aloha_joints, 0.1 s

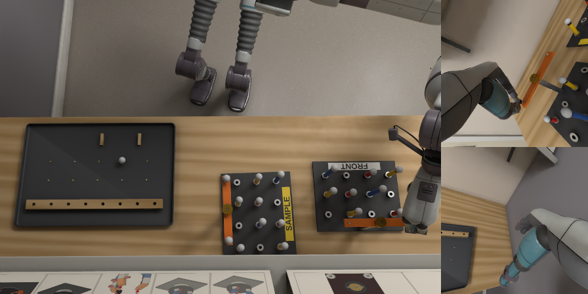R joints 118 64 -41 100 -113 103 -146, 735 -474 316, 0 0 -100, 98 -20 0, 119, tips 21 -14 152, 30 130 154, 6 130 155. L joints 146 97 -91 113 66 -68 6, 634 657 185, 15 40 -90, -99 10 -12, 3, tips 21 -41 152, 24 -75 154, 9 -55 80. Torso joints 292. Camera 854 236 1154, -26 -7 -96, -29 96 0
[2.546, 1.690, -1.596, 1.979, 1.144, -1.192, 0.099, 0.03, 0.021, -0.041, 0.152, 0.024, -0.075, 0.154, 0.009, -0.055, 0.080, 2.054, 1.123, -0.722, 1.740, -1.971, 1.791, -2.546, 1.00, 0.021, -0.014, 0.152, 0.030, 0.130, 0.154, 0.006, 0.130, 0.155, 0.292]

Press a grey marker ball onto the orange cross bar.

[2.537, 1.704, -1.602, 1.995, 1.124, -1.165, 0.112, 0.00, 0.022, -0.049, 0.150, 0.025, -0.067, 0.152, 0.009, -0.055, 0.080, 2.053, 1.122, -0.722, 1.739, -1.972, 1.791, -2.547, 1.00, 0.021, -0.014, 0.152, 0.030, 0.130, 0.154, 0.006, 0.130, 0.155, 0.292]
